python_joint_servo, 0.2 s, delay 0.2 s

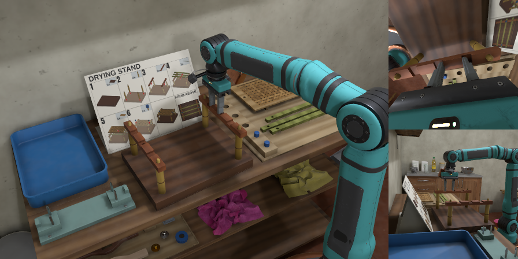R joints -9 -1 99 0 82 97, 640 87 176, 0 0 -100, 100 2 0, 43. Base. Camera -347 675 975, 70 -35 -62, -48 -88 -4
arm.servo_j([-0.149, -0.020, 1.734, 0.000, 1.423, 1.695])
arm.gripper.move(0.043)
base.move(0.000, 0.000, 0.000)

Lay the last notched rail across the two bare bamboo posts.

arm.servo_j([-0.149, -0.021, 1.732, 0.000, 1.427, 1.696])
arm.gripper.move(0.055)
